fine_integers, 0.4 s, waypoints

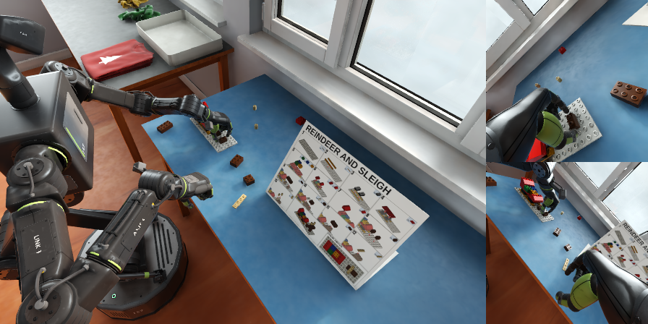R 381 -243 145, 1 -1 -100, 82 57 0, 22, tips 15 21 124, 15 72 125, 6 43 74, -10 40 66, -21 39 60. L 546 105 33, 0 0 -100, -97 -25 0, 21, tips 15 -21 124, 15 -72 125, 7 -43 71, -10 -41 62, -21 -39 57. Base. Camera 380 -759 875, 18 63 -75, 95 -30 -2
38106,-24346,14535,14583,27738,-62,2194,1523,2087,12442,1502,7249,12533,648,4313,7425,-985,4024,6592,-2148,3935,5966,54567,10454,3319,-24765,19248,12,2124,1520,-2141,12447,1501,-7189,12506,663,-4342,7050,-998,-4072,6232,-2118,-3907,5651,0,0,0

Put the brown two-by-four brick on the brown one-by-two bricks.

38105,-24333,14534,14581,27734,-70,2202,1529,2162,12442,1491,7183,12526,568,4327,7413,-990,4025,6573,-2089,3946,5901,54479,10472,6325,-24770,19248,18,4568,1520,-439,12447,1503,-8932,12507,662,-4347,7333,-995,-4034,6633,-2125,-3922,5979,0,-1,-3
